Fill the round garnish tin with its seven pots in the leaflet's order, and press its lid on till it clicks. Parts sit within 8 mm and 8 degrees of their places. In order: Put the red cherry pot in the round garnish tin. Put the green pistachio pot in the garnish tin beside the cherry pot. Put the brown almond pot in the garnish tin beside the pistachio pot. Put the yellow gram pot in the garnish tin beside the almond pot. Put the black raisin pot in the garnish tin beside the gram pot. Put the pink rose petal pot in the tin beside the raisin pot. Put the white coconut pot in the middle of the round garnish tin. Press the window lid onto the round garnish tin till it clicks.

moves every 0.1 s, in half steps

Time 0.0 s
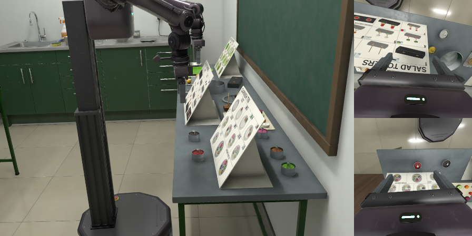C521 R500600568500600500493500600110e453496523 L525603757500600500493500600110e459506776

R496498499 L498498500500500500460
R500492500 L495500493500502500460
R504484499 L494504480500504500460
R512468500500504498500 L490512459500508500500
R522448503500508498500 L485518436500514500500
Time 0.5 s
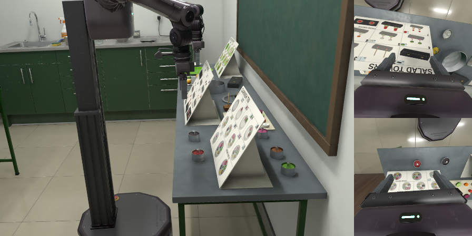C521 R503595569501600500496500600110e453495523 L524606751500600500498500600087e460507776

R528438504498508500500 L478524418500518500460
R528436504498510500500 L478528408500522500460
R522448503500510498500 L477530403500522500462e540514476
R514466501500506498500 L476528401500522500500e542510474
R504482501e511480508 L476528401498522500500
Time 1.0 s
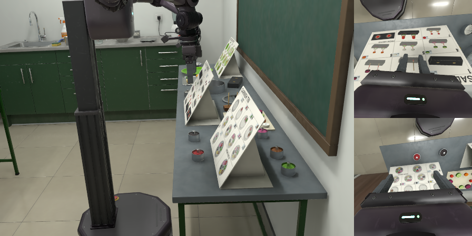C521 R509582570502600499503501600110e455489524 L518614724500600500519500598028e469511770

R500492500 L478528401500522500500
L478528401500522500500
L477530403498520500500
L477528403498522498500
L477528403500522498500
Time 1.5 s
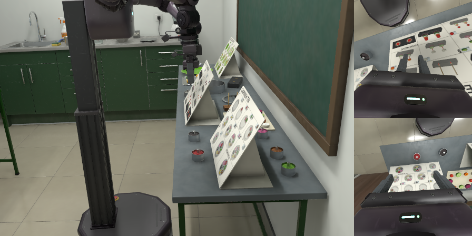C521 R510581570502600499503501600110e455487525 L512622696500600500540500592028e482518758

L477528403500522500500e550526429
L477528403500522500500e545526423
L478528410500520500500e536528424
L478526418500518500500e529524428
L482520437498514500500
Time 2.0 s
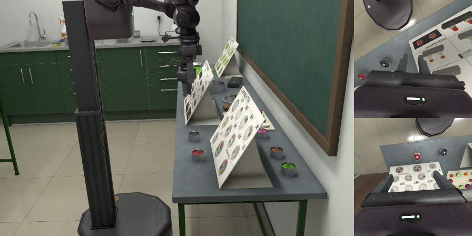C521 R510581569502600499503500600110e455487525 L507630671500600501557500582028e493526737

L490510459498510500500
L494504480
hold
L498500502
hold
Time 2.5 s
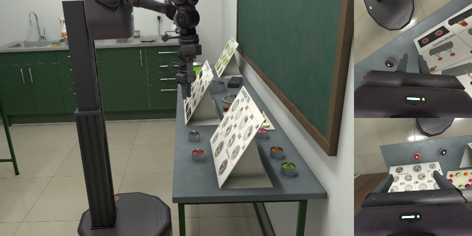C521 R510581570502600499503501600110e455487525 L506631667500600500559500581028e495528732

hold
hold
hold
R495496503 L497498504
R493496503
L497498504
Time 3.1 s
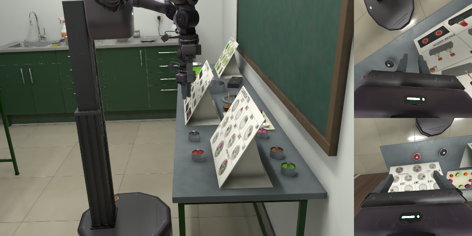C521 R509581570502600499503500600110e455487525 L506631667500600500559500581028e495528732

hold
hold
hold
B500495499
R498498502 B501488498
B501479498
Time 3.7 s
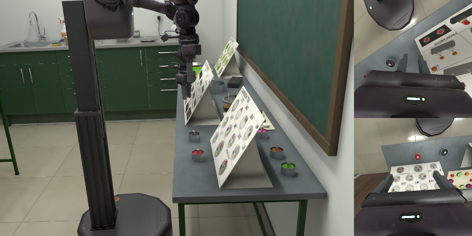C521 R509581567502600499503501600110e455488522 L506631664500600500559500581028e495528729

B502472497
B502465496
B502459495
B502454494
B503450494
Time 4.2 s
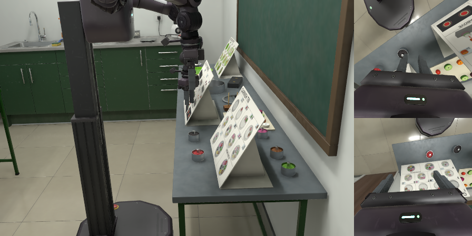C521 R510581542502600499505501600110e455487501 L509631640500600500561500579028e499528708

B503447493
B503446493
B502445493
B502446494
B503447494
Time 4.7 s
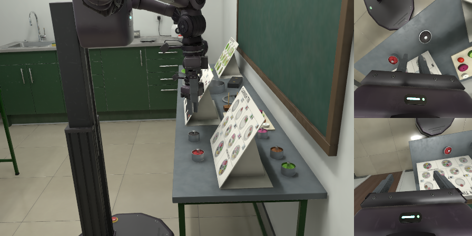C521 R511581509502600500508500600110e455488470 L512631606500600500563500578028e504528675

B503450494
B502454494
B502459494
B502465495
B502472497
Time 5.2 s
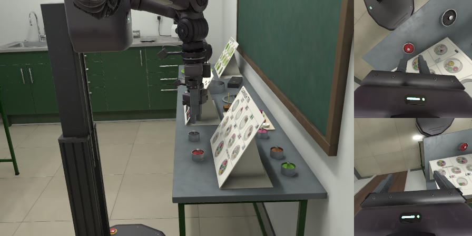C521 R510581483502600500510500600110e454487445 L514631581500600500564500577028e507528649

B501479498
B501487498
B500495499
hold
hold
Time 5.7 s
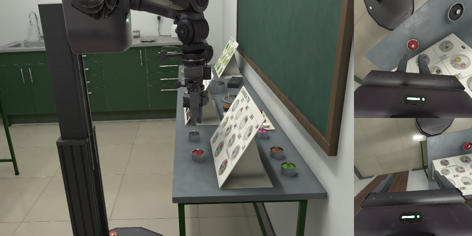C521 R510581479502600499510501600110e453487438 L514631577500600500565500576028e508528642

hold
hold
hold
R498502500 L498502500
R497512504e507510504 L497514504e500516500
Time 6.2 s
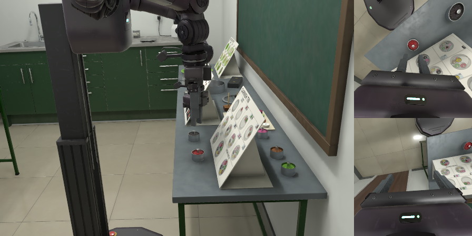C521 R511582479502600499510500599110e453487438 L514632576500600500565500576028e508528642

R497528505e505530503 L499532506e500532500
R495542503e506538501 L499544506e500544498
R498548502e508536502 L500548502e499546496
R498544502e507534504 L498542500e499542496
R498538502e505534503 L498538500e500538498
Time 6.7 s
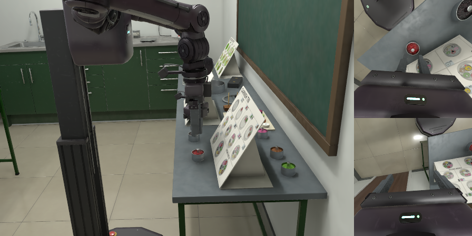C521 R510593479501600499510501599110e454498438 L514643577500600500565500576028e507539642

R498532502e502534502 L498532502e502536498
R496520501e500532502 L497522504e502530500
hold
hold
hold
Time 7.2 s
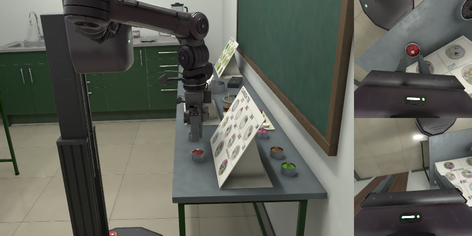C521 R510598479502600499510500599110e453504438 L514648577500600500565500576028e508545642

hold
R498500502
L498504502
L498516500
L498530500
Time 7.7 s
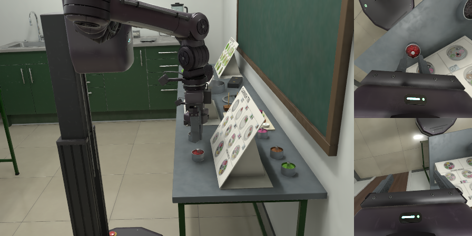C521 R510598479502600499510501599110e453504438 L514651576500600500565500576028e507546642

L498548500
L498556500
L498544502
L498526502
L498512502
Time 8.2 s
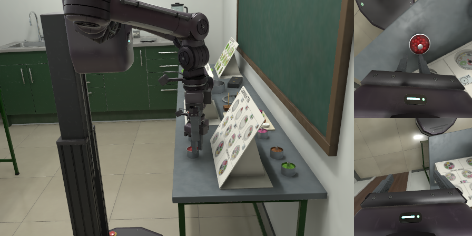C521 R510598479502600499510501599110e453504438 L514662576500600500565500576028e506552638

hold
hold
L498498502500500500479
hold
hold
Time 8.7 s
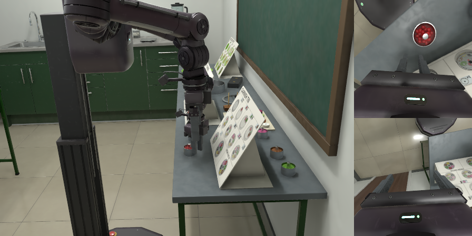C521 R510598479502600499510500599110e453504438 L514662576500600500565500576028e506552638

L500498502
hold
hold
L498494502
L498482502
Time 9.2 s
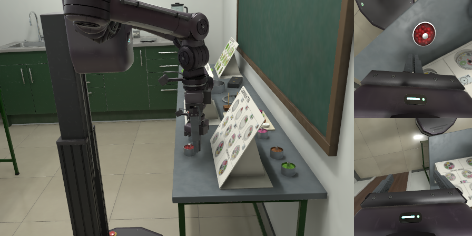C521 R510598479502600499510500599110e453504438 L514661576500600500565500576004e506552638

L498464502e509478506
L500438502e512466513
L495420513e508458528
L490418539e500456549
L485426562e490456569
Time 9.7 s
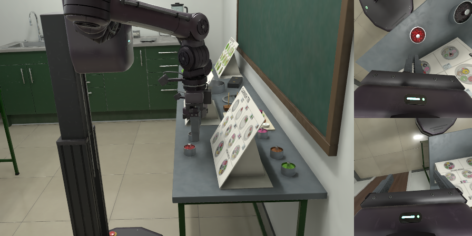C521 R510598479502600499510500599110e453504438 L513642581500600500565500576004e507543646

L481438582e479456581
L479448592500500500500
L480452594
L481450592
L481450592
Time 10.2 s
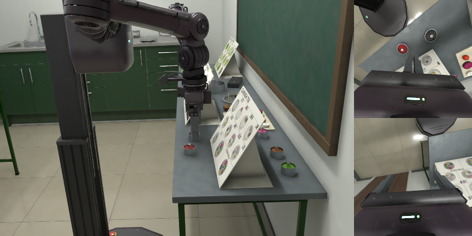C521 R510598479502600499510500599110e453504438 L508628606500600500565500576004e496531671

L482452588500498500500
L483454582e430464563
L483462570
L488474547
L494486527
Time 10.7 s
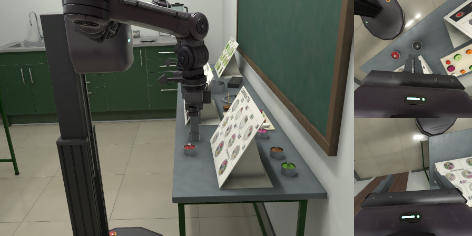C521 R510598479502600499510501599110e453504438 L504618624500600499564500577004e477524687

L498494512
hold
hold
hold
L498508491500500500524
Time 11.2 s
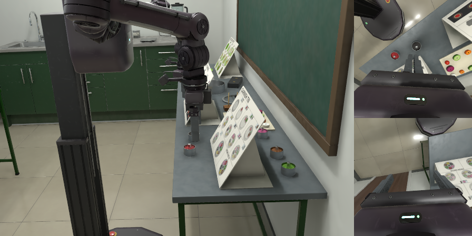C521 R510598479502600499510501599110e453504438 L504617625500600500564500577004e476523688

L498518479
L500532461
L501546445
L502558433
L501564427
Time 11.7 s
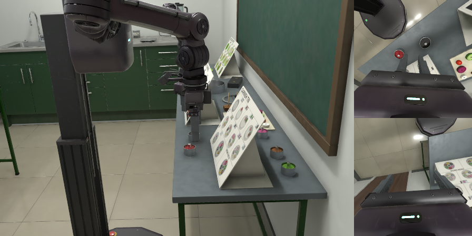C521 R510598479502600499510501599110e453504438 L505630611500600500564500577028e489530679

L499564424e561544425
L499562426e552540425
L500558433
L500552441500500500500
L501536457
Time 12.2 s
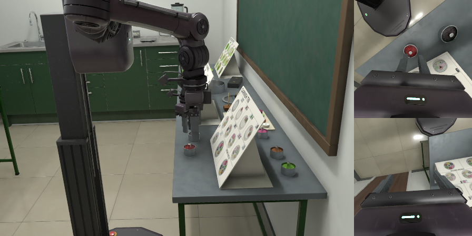C521 R510598479502600499510501599110e453504438 L506646592500600500564500577028e502542659

L501520476
L498508491
hold
hold
hold
hold
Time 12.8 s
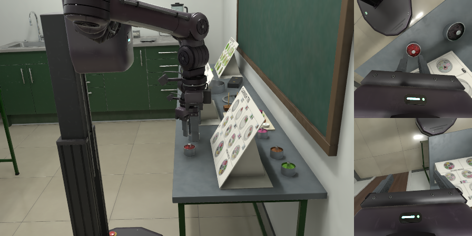C521 R510598479502600499510501599110e453504438 L506648589500600500564500577028e503544655

hold
hold
L499500504
hold
L499500504
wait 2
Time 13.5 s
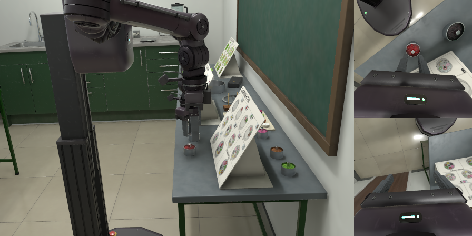C521 R510598479502600499510501599110e453504438 L506648590500600500564500577028e503544655

hold
L498510502
L498526502
L496544501
L497556504
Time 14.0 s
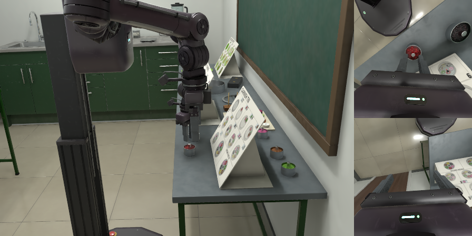C521 R510598479502600499510500599110e453504438 L506656590500600500564500577028e502547654

L497548504e499520487
L498530502498500498500e500510490
L500514500
L498504502
hold
L498498502500500500479
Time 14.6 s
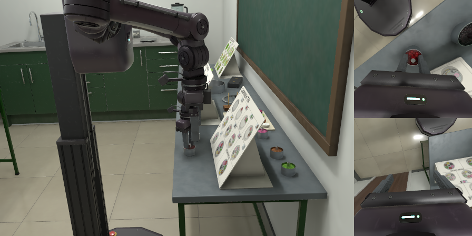C521 R510598479502600499510500599110e453504438 L506662590500600500564500577028e501551652

hold
L500498502
hold
hold
hold
L498496502
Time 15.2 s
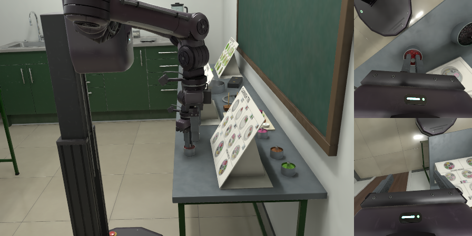C521 R510598479502600499510501599110e453504438 L506662590500600500564500577012e501551652

L498486502
L500472502
L498448502
L497426505
L497412522e501450533
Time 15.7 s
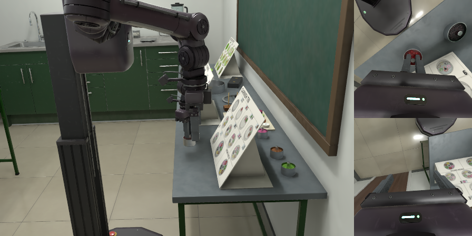C521 R510598479502600499510500599110e453504438 L506651590501600500564500577012e502546656

L497412542
L498420561500502500500
L495428574
L496432579
L498434579
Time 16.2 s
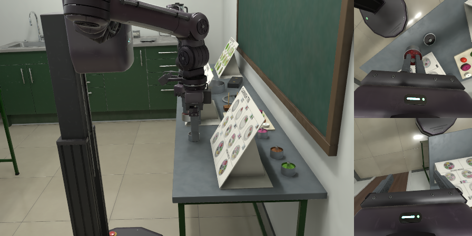C521 R510598479502600499510500599110e453504438 L505629607501600499565500576012e493531674

L497438573
L497446563500502500500
L496462546e459472530
L498476528e479480514
L500488512e493492503
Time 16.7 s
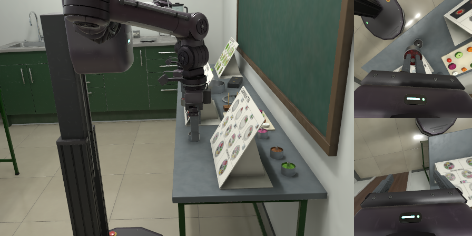C521 R510598479502600499510501599110e453505438 L505616622501600499565500576012e479523686

Re506494501 Le502502500
hold
hold
L496500501500500500500 B500501500
B500503500
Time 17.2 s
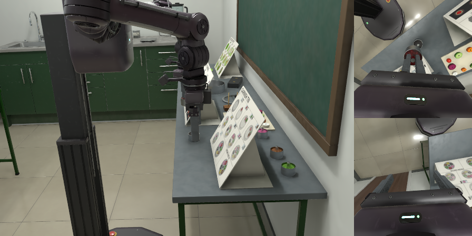C521 R510598479502600499510501599110e453505438 L505616622500600500565500576012e478523687

B500508500
B500513500
B500519500
B500524501
B500529501
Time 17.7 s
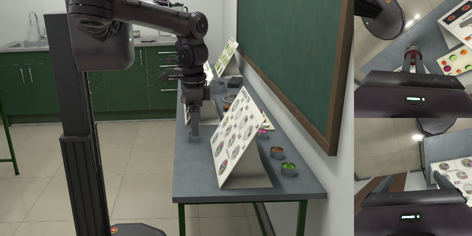C521 R511598489502600499510500600110e454504447 L505616632500600500565500576012e478523695

L499500504 B499533501
B499538500
B500542500
B500546501
B499550501
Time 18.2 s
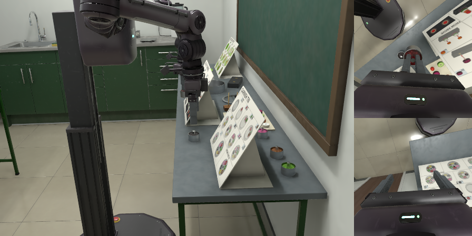C521 R511598512502600499510500600110e454504469 L505616656500600500565500576012e478523717

B499554501
B500556501
B500559501
B499562501
B499564501
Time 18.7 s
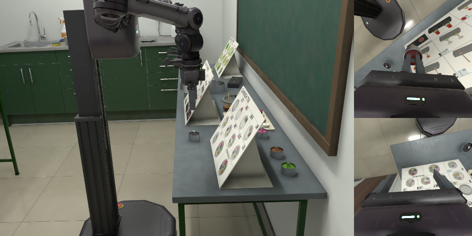C521 R511598546502600499509500600110e454505501 L504616689500600500565500576012e477523750

B499565501
B499566501
B499567501
B500567501
B500567501
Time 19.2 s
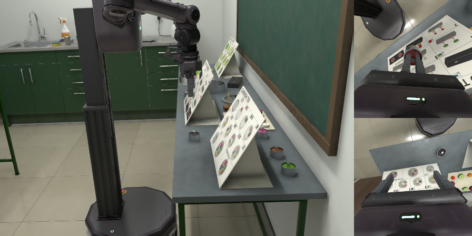C521 R510598584502600499509501600110e454505539 L504616727500600500564500576012e476523787

B499566501
B499565501
B499564501
L496498499 B499563501
B500560501
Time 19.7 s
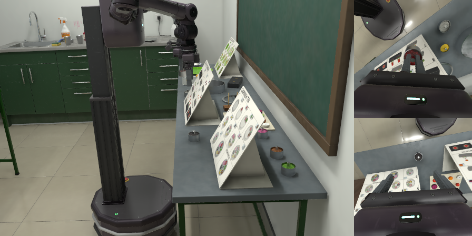C521 R510598617502600499509501600110e454505575 L503616760500600500564500577012e475523824

B500557500
B500554500
B499551501
B499547501
B499543501
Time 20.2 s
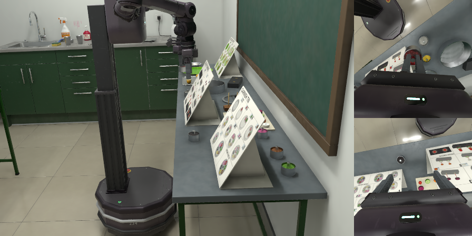C521 R510598650502600499508501600110e453505605 L502616793500600499564500577012e474523854

B500538501
B500534501
B500530500
B499525500
B500519500
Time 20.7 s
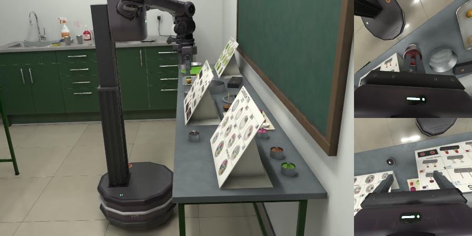C521 R510598667502600499508501600110e453504624 L502616810500600499564500577012e474523872

B500514500
B500509500
hold
hold
hold
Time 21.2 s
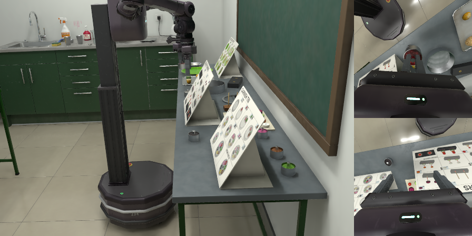C521 R510598670502600499508501600110e453504628 L502616813500600499564500577012e474523877

hold
hold
hold
L509504506
L523510509
